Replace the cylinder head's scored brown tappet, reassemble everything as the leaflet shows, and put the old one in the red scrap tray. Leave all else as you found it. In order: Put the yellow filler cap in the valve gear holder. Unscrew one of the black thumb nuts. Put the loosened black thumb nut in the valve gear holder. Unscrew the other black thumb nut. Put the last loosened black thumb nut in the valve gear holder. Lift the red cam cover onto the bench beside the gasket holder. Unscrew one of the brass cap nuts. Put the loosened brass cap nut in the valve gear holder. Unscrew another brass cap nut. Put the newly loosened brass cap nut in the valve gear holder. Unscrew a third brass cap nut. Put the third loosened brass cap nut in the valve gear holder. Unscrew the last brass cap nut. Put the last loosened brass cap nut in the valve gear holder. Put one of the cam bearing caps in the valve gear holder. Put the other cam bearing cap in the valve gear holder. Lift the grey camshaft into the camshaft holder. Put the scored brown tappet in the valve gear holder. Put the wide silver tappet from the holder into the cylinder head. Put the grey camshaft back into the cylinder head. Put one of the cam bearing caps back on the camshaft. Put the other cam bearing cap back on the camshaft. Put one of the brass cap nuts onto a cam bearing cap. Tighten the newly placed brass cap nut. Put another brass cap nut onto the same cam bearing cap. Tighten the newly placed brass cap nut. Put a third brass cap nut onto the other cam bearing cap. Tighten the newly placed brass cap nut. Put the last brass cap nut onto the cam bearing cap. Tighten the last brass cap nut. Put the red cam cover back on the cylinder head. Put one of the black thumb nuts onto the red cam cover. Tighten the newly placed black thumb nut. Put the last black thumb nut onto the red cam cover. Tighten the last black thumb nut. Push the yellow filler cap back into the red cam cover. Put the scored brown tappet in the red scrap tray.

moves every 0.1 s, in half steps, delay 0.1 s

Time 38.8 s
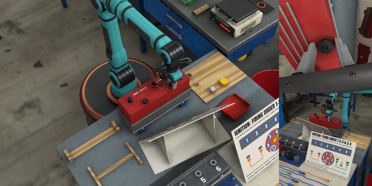C554 R511840502500600500541500409037

R499498502500628500500
R500498502500630500500
R500498502500622500500
R498498501500584500500
R498498501500540500500
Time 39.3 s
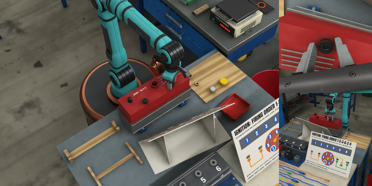C554 R511840502500600500446499416037

hold
R500498503500502500463
hold
hold
hold
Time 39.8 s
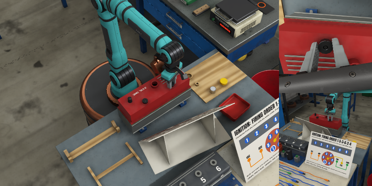C554 R511840501500600500437499422027

R500498503500492500500
R500498503500454500500
R500498503500410500500
R499496503500380500500
R499496503500370500500
R499496502500368500500
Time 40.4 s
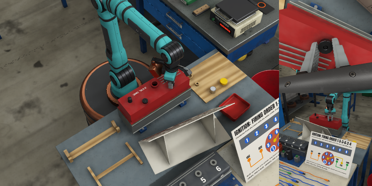C554 R511840501500600500488500401027

R500496502500370500500
R500496502500370500500
R499496502500370500500
R499496502500370500500
R500496503500370500500
